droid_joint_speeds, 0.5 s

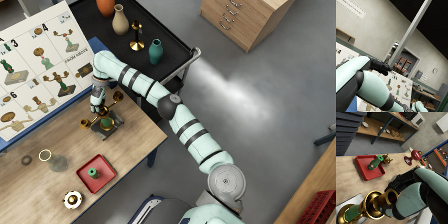R joints 73 39 -45 38 144 -119 -50, 575 -235 1083, 0 0 -100, -22 97 0, 18, tips 12 24 104, 20 55 105, 5 54 105. L joints 34 69 8 111 132 -47 65, 433 229 1434, -3 -100 -6, -96 4 -27, 81, tips 13 10 103, 18 -89 104, 3 -89 105. Torso joints 355. Base. Camera 188 -22 1952, 17 -39 -91, -80 -59 11

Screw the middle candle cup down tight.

[-0.39, 0.62, -0.13, 1.40, -1.19, 1.57, 1.76, 0.96, 0.001, 0.003, -0.002, -0.001, -0.002, 0.000, 0.000, 0.000, 0.000, 0.00, 0.00, 0.00, -0.01, 0.00, 0.00, 0.00, 0.00, 0.000, 0.000, 0.000, 0.000, 0.000, 0.000, 0.000, 0.000, 0.000, 0.000, 0.000, 0.000, 0.000]
